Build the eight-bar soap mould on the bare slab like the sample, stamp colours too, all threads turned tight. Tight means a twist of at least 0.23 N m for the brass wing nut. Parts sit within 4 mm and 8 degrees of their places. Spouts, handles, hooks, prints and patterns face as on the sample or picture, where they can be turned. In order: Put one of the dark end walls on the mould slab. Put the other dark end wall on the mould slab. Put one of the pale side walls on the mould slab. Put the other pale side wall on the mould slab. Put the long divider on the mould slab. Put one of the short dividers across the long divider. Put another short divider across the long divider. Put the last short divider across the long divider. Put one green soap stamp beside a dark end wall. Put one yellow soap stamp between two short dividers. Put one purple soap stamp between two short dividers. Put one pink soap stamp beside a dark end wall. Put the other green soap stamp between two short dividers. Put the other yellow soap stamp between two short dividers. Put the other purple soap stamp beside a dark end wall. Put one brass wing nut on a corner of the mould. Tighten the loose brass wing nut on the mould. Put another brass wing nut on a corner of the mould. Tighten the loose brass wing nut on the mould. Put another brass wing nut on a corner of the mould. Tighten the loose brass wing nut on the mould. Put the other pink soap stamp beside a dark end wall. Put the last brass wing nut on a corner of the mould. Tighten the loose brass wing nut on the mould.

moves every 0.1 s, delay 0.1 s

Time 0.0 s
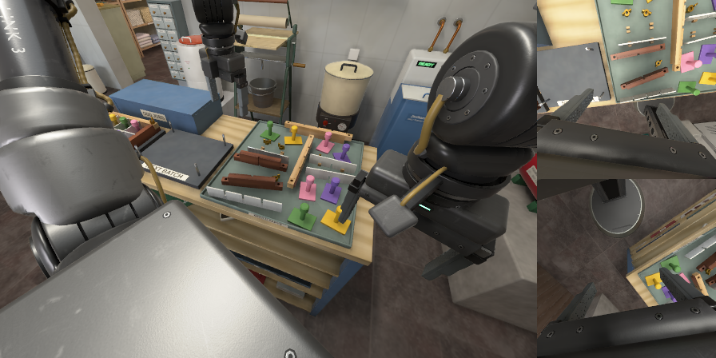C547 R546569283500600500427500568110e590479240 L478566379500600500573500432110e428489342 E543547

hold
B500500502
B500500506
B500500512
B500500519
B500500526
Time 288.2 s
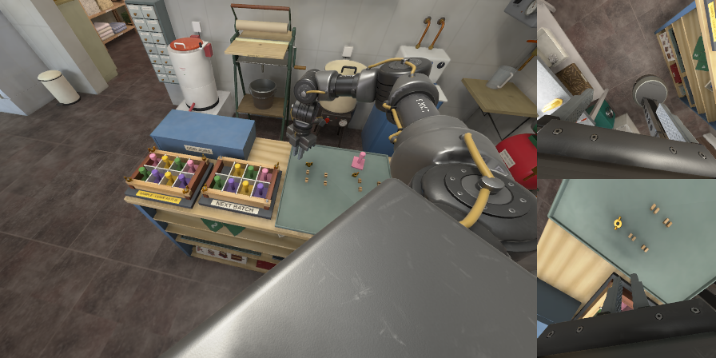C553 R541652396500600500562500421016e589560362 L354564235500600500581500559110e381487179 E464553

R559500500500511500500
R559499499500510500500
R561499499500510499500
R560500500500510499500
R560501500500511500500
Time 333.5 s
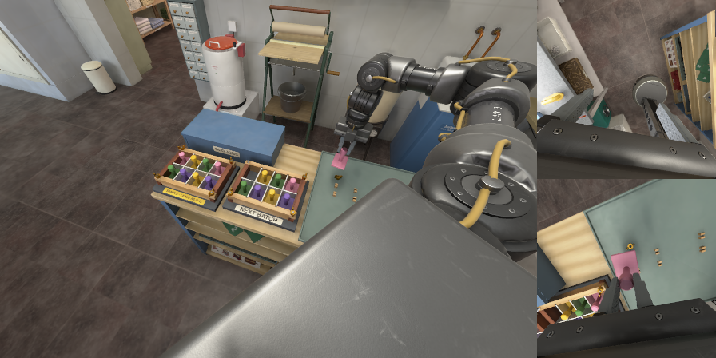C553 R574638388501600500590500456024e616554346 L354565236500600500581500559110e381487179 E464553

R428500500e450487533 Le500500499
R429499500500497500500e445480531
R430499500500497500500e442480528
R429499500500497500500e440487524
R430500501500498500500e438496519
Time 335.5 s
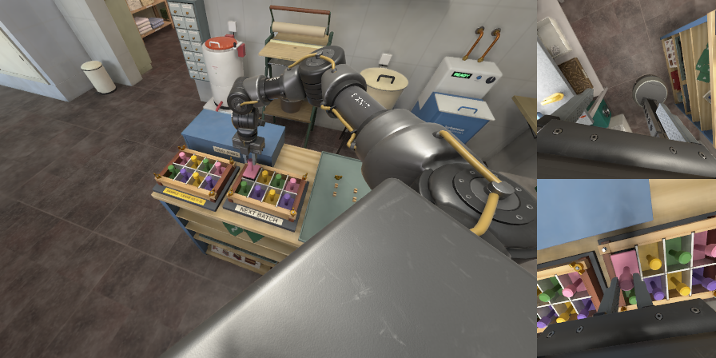C553 R487654389500600500594500466024e538557368 L354565236500600500581500559110e381487179 E464553

R501505501
R500506500
R500507499
R500507499
R500506500
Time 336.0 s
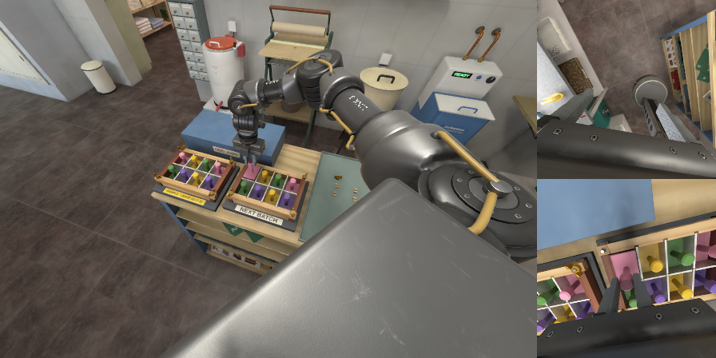C553 R487657389500600499594500466024e537559367 L354565236500600500581500559110e381487179 E464553

hold
hold
hold
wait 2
R500505500
R500510500
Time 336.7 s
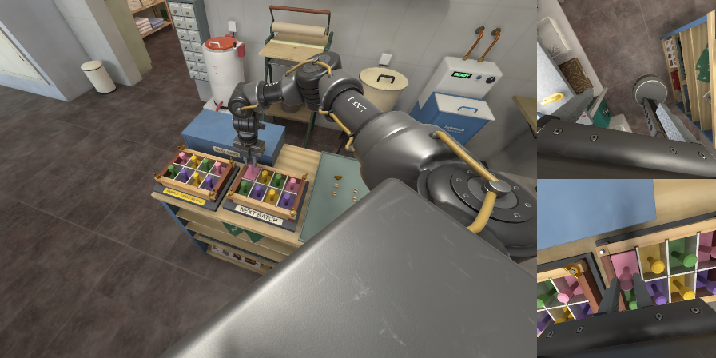C553 R487658389500600499594500466024e536560367 L354565236500600500581500559110e381487179 E464553

R501513500
R500513500
R501513500
R500512499
R500510500
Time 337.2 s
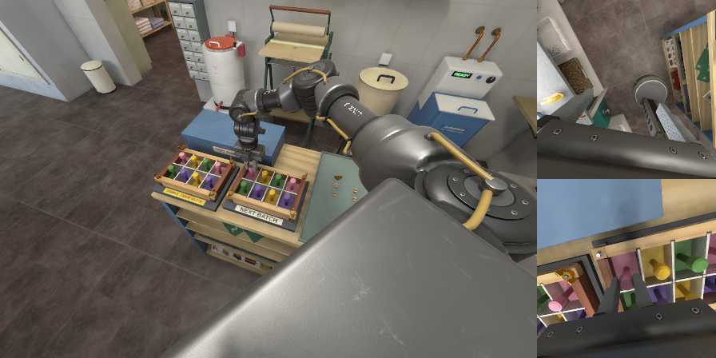C553 R487664389500600499594500466024e535563366 L354565236500600500581500559110e381487179 E464553

R500508500
hold
hold
hold
R500500500500500500513
hold
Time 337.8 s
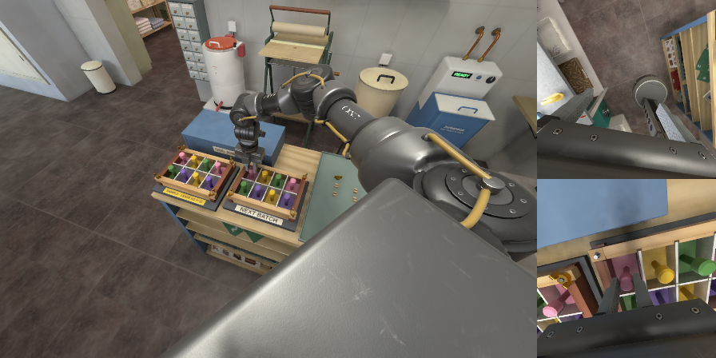C553 R487667389500600499594500466024e534566366 L354565236500600500581500559110e381487179 E464553

hold
hold
hold
hold
R501489500
R502476500
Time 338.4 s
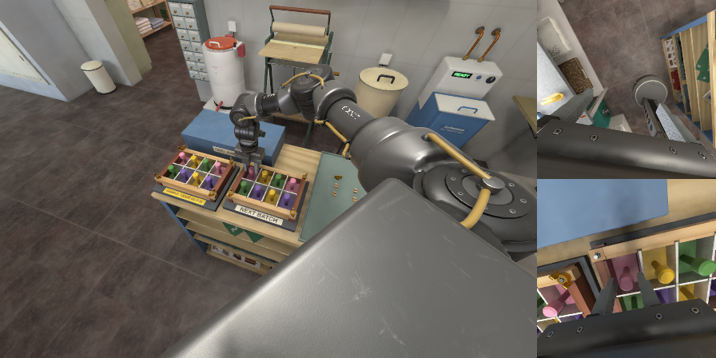C553 R487667389500600499594500466037e534566366 L354565236500600500581500559110e381487179 E464553

R508463500500496500500
R517460500500491500500
R531472501500483500500e533475507
R544488501500477500500e541482506
R551499502500473500500e545487503
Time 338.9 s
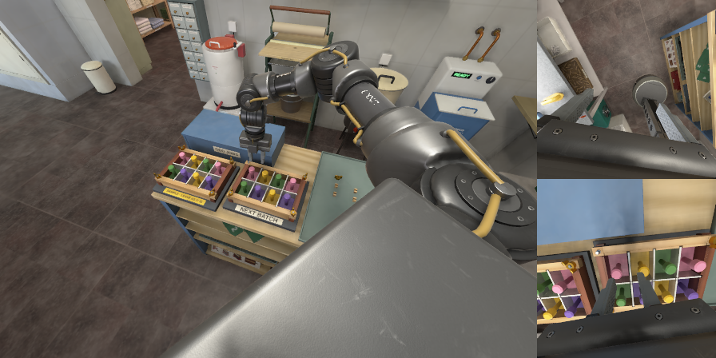C553 R496651389500600500598500482037e544555369 L354565236500600500581500559110e381487179 E464553

R552500502500473500500e546490500
R551500503500472500500
R550500501499473500500
R550500501499473500500
R550500501500473500500
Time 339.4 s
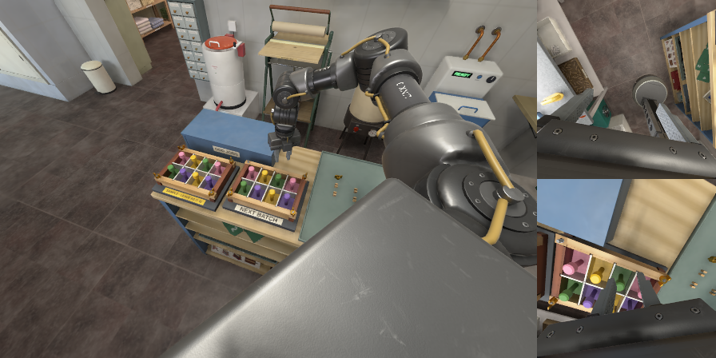C553 R524651390500600500594500534037e571549368 L354564236500600500581500559110e381487179 E464553

R551500502500472500500
R551500502500472500500e543501488
R552500502500472500500e541504485
R552500502500472500500e542507483
R551500502500472499500
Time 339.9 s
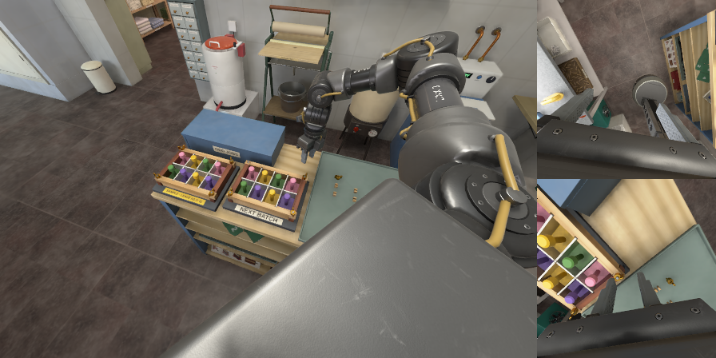C553 R550651391499600500567501574037e592550361 L354565236500600500581500559110e381487179 E464553

R551500501500472499500
R550500502500472500500
R550500502500473500500e534505479 Le500500499
R551503501500473500500
R548507501500474500500
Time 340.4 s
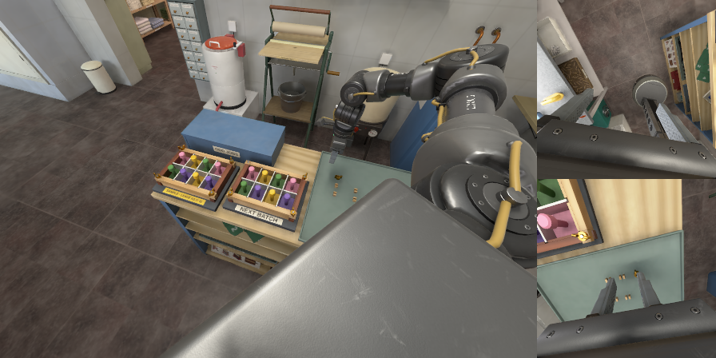C553 R575651392500600500526500597037e609551352 L354565236500600500581500559110e381487179 E464553

R535521501500481500500
R518534501501489500500
R506541501
R500539501
R500531500
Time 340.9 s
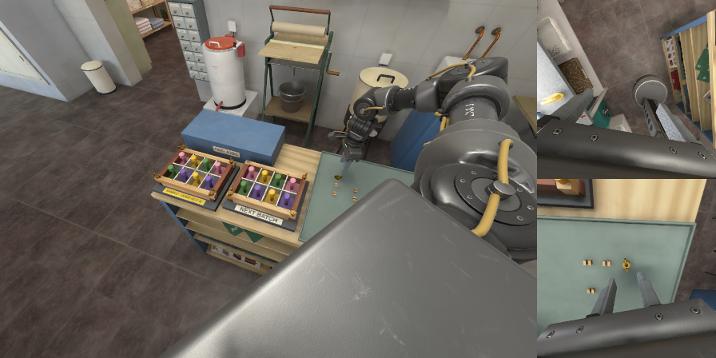C553 R585667392500600500507500600037e609557352 L354565236500600500581500559110e381487179 E464553

R500522500
R500512500500500500500
R500504499
hold
hold
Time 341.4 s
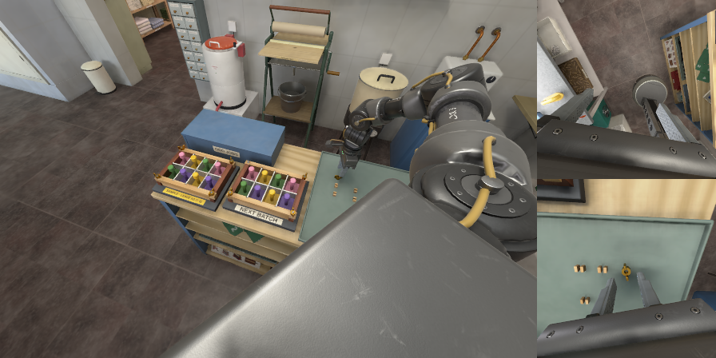C553 R585673392500600500507500600037e606560354 L354565236500600500581500559110e381487179 E464553

hold
hold
R500505500500502500480
R500511500500504500500
R500515500500504500500
R499515500
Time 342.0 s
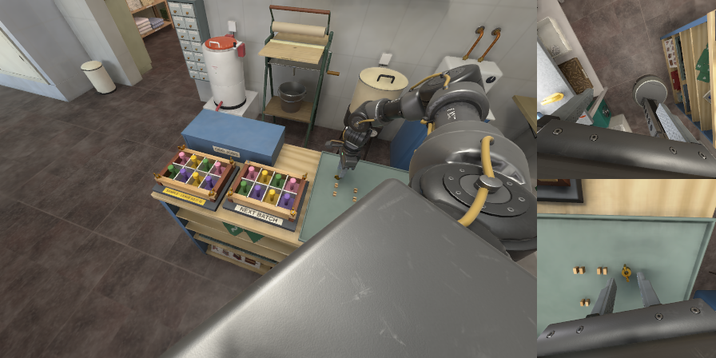C553 R585675392500600500510500600036e605561354 L354565236500600500581500559110e381487179 E464553

R500513500
R500510500
R500506500
hold
hold
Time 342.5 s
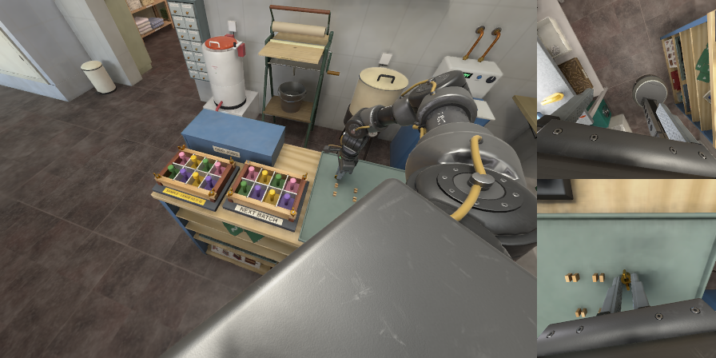C553 R585681392500600500512500599017e602564355 L354565236500600500581500559110e381487179 E464553

hold
hold
R500500500500500500483
hold
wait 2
R500497500
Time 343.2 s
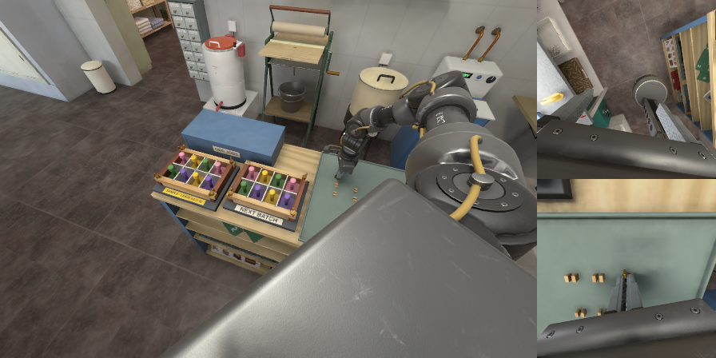C553 R585681392500600500512500599004e602564355 L354565236500600500581500559110e381487179 E464553

R500487500
R499474500
R495460499500499500500
R487452498500498500500
R469461498500496500500
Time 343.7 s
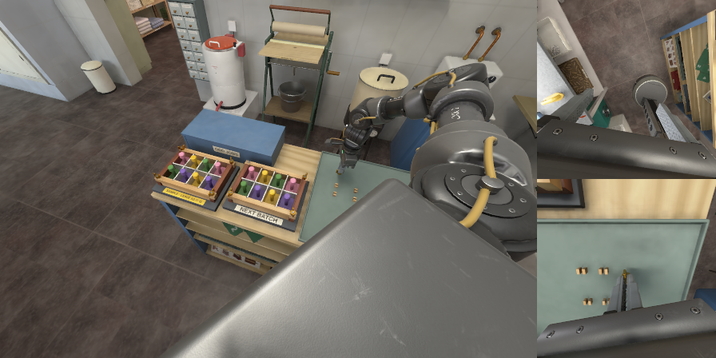C553 R583669392499600501511500599004e607559353 L354565236500600500581500559110e381487179 E464553

R452475497500493499500
R441489498499491499500
R438497498499491500500
R438500499499492500500
R440500499500492500500
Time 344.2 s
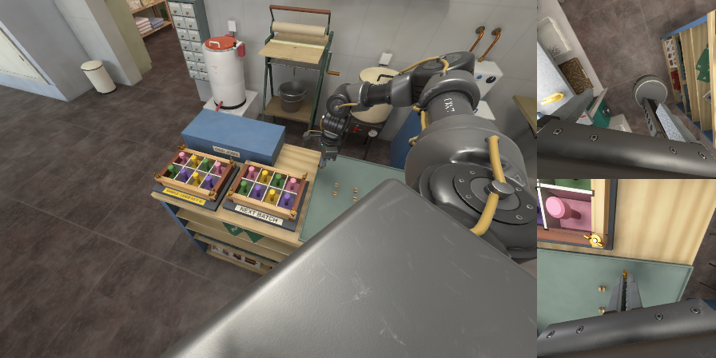C553 R555660391500600500497500600004e595556360 L354565236500600500581500559110e381487179 E464553

R440499502500491501500
R440500504500491501500
R441500507500491500500
R440500509501491500500
R439499511501491500500e442500508
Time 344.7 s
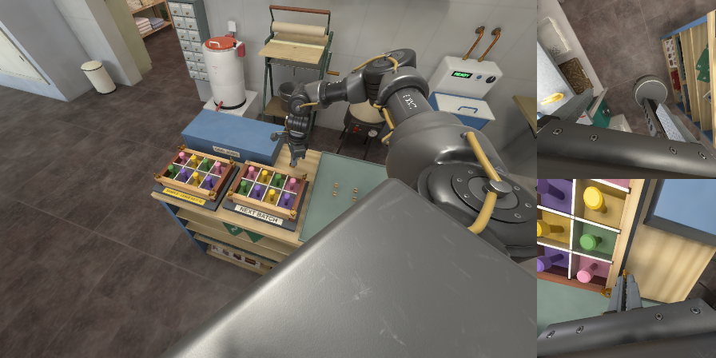C553 R528660393500600500483500599004e575558367 L354565236500600500581500559110e381487179 E464553

R440500511500492500500
R441499513500492500500
R443500513500491500500
R442499514501491501500
R445500514501492501500
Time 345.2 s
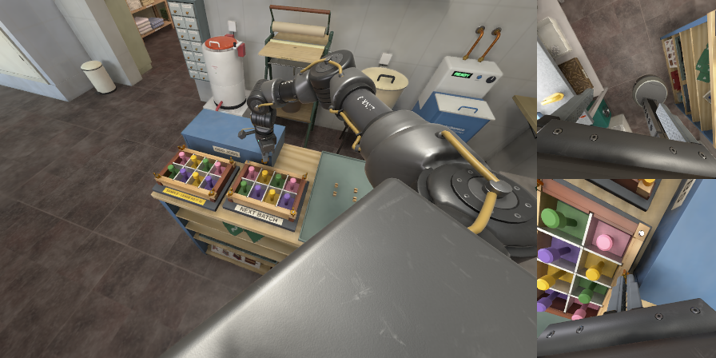C553 R495660400500600499467500594004e537560367 L354564236500600500581500559110e381487179 E464553

R458499511501494500500
R473499507501496500500
R487499504
hold
R501500501500500500500
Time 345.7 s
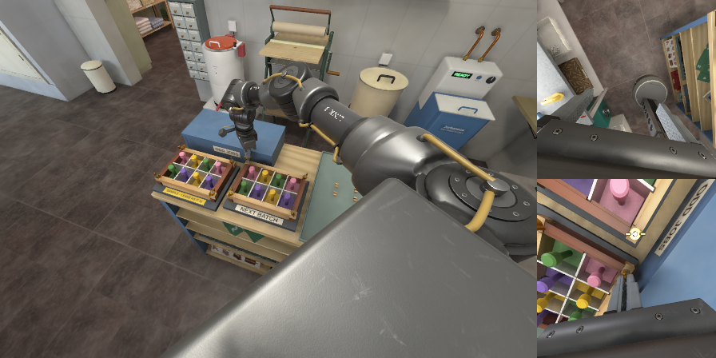C553 R482660404500600501461499592004e521563362 L354565236500600500581500559110e381487179 E464553

hold
hold
hold
R500502499
R500504499499500500500
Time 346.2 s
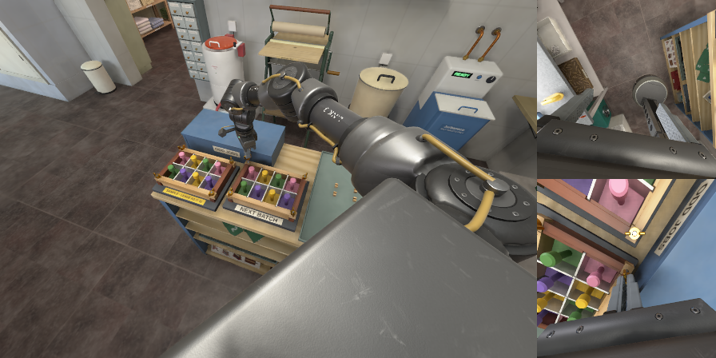C553 R482660404500600500461500592004e521563362 L354565236500600500581500559110e381487179 E464553

R501506500
R500507501
R500508500
R500508499
R500507499
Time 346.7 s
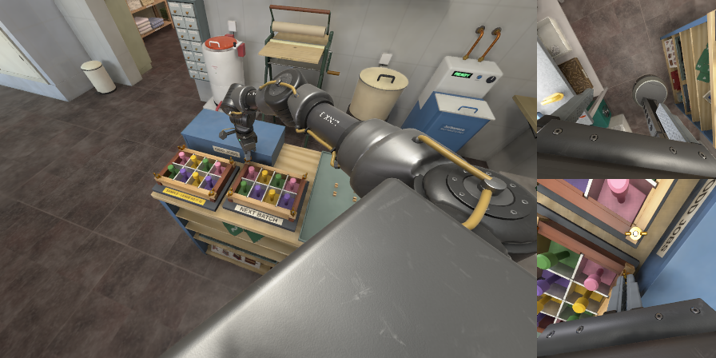C553 R482664404500600499461501592004e518567361 L354565236500600500581500559110e381487179 E464553

R500506500
R500504500
hold
hold
hold
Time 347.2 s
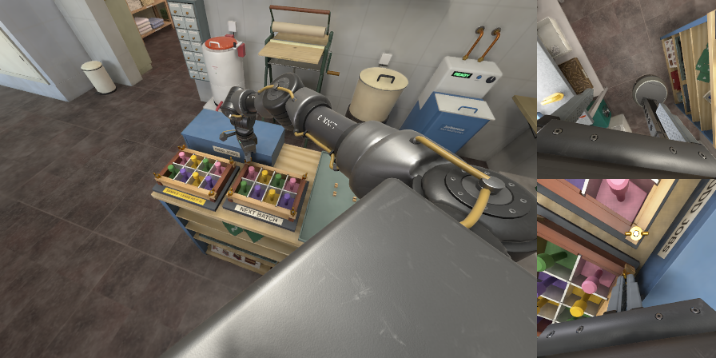C553 R482665404500600500461500592004e517568360 L354564236500600500581500559110e381487179 E464553

R500502500500523500500
R500502500500546500500
R500502500500558500500
R500502499500559500500
R500502499500559500500
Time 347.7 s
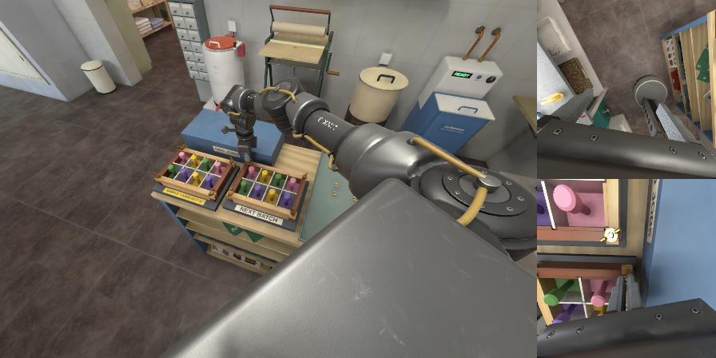C553 R482665404500600500529500596004e517571359 L354564236500600500581500559110e381487179 E464553

R500502499499559500500
R500502499499560500500e490507493
R500502499500560500500e495505497
R500502498500560499500e498502498
R500502498499560500500e498502499
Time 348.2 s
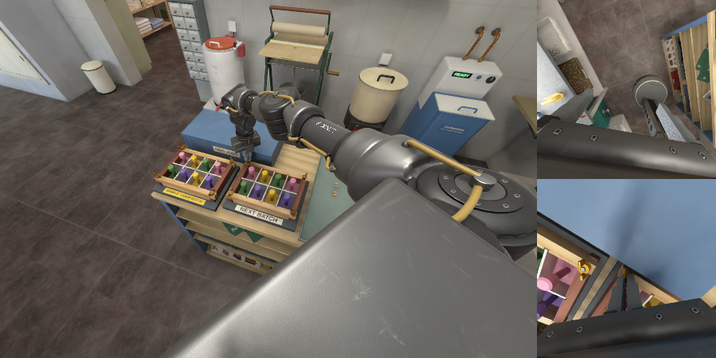C553 R482666404500600500594500535004e514574357 L354565236500600500581500559110e381487179 E464553

R500502498499559500500e498501499
R500502498499559500500e498501499
R500502498499560500500e498501499
R500502498499559500500e499502499
R499502498499559500500e499501499
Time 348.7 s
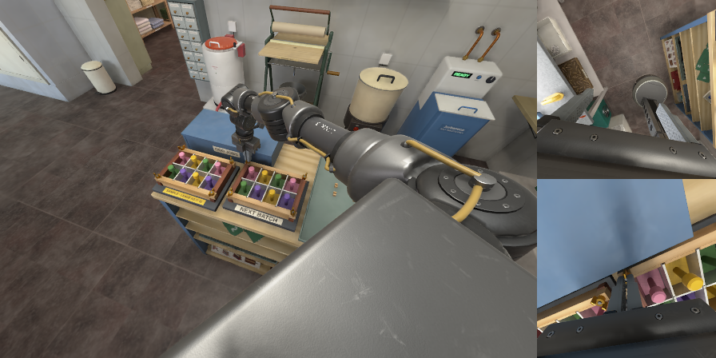C553 R482666404500600500572500430004e513574357 L354565236500600500581500559110e381487179 E464553

R499501498499559500500e499501499
R499501499499559500500e499500498
R499501499499559500500e500499500
R499501499500559500500
R499501499500560500500e502501501
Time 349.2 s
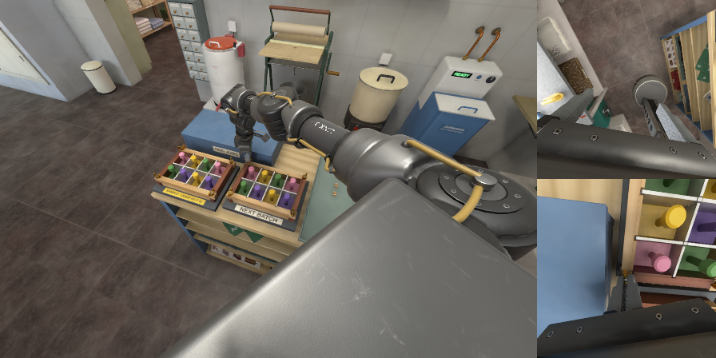C553 R482666404500600499488499401004e513574357 L354565236500600500581500559110e381487179 E464553

R499501499500559500500e501500500
R499501499500560500500e501500500
R499501499500560500500e500501500
R499501500500559500500e500501500
R499501500500558500500
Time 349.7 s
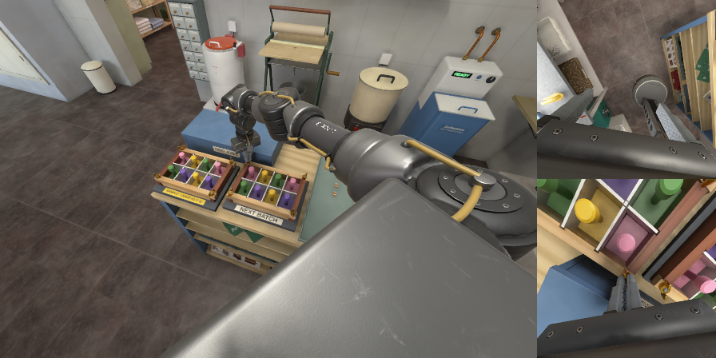C553 R482666404500600500409500459004e514574357 L354565236500600500581500559110e381487179 E464553

R499501500500556500500e494503496
R500501500500537500500
hold
hold
hold
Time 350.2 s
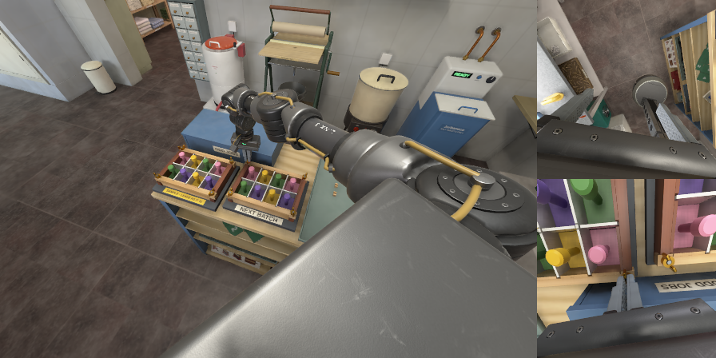C553 R482666404500600500402500520004e513575356 L354564236500600500581500559110e381487179 E464553

R500501500500500500520
hold
hold
hold
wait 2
R500498499
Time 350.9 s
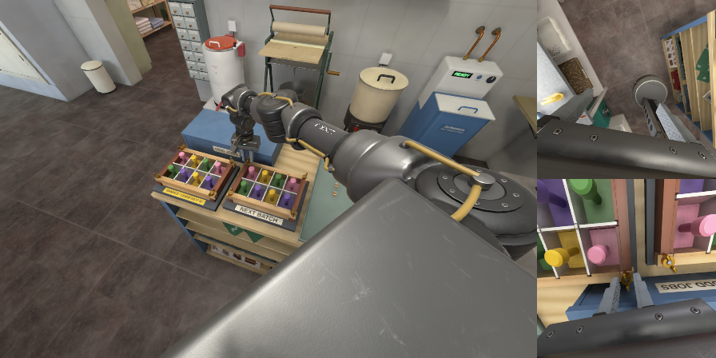C553 R482666404500600500402500520024e513575356 L354565236500600500581500559110e381487179 E464553

R500494499
R500492500
R500493501
R500496500500488501500
R500497500500466501500
